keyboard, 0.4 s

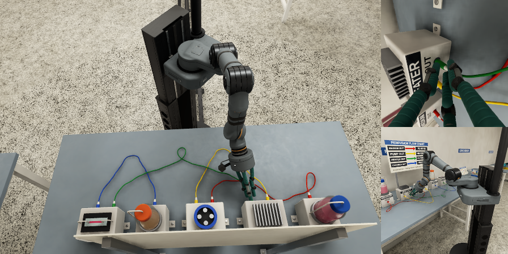R 206 1064 278, 24 69 -68, -74 59 33, 19. Base. Camera 1122, -4 86 50, 100 5 0

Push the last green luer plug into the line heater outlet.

> a8 r25 w14 z3
